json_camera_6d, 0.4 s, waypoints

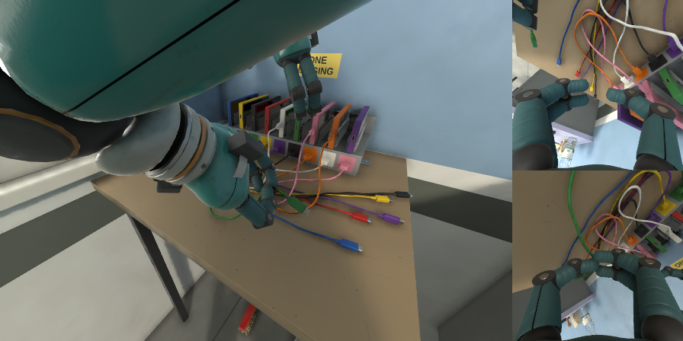R 19 26 279, 51 29 81, -18 -89 43, 0, tips 0 -7 130, 12 3 130, -12 4 130. L 86 -96 336, 30 88 37, 4 -40 92, 22, tips 0 20 129, 12 -19 130, -12 -19 130. Base. Head 29 32. Camera 252, 0 -85 -53
{"right": {"position": [0.019, 0.026, 0.279], "rotation": [-0.844, 0.360, 0.398, -0.178, -0.887, 0.426], "gripper": 0.000, "thumb": [0.000, -0.007, 0.130], "index": [0.012, 0.003, 0.130], "middle": [-0.012, 0.004, 0.130]}, "left": {"position": [0.086, -0.096, 0.336], "rotation": [-0.954, 0.258, 0.152, 0.039, -0.395, 0.918], "gripper": 0.022, "thumb": [0.000, 0.020, 0.129], "index": [0.012, -0.019, 0.130], "middle": [-0.012, -0.019, 0.130]}, "base": [0.000, 0.000, 0.000], "head": [0.498, 0.562]}

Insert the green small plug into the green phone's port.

{"right": {"position": [0.015, -0.003, 0.303], "rotation": [-0.687, 0.621, 0.378, -0.549, -0.784, 0.291], "gripper": 0.000, "thumb": [0.000, 0.002, 0.124], "index": [0.012, -0.004, 0.126], "middle": [-0.012, -0.003, 0.126]}, "left": {"position": [0.086, -0.096, 0.336], "rotation": [-0.954, 0.260, 0.150, 0.037, -0.396, 0.918], "gripper": 0.022, "thumb": [0.000, 0.020, 0.129], "index": [0.012, -0.019, 0.130], "middle": [-0.012, -0.019, 0.130]}, "base": [0.000, 0.000, 0.000], "head": [0.498, 0.562]}
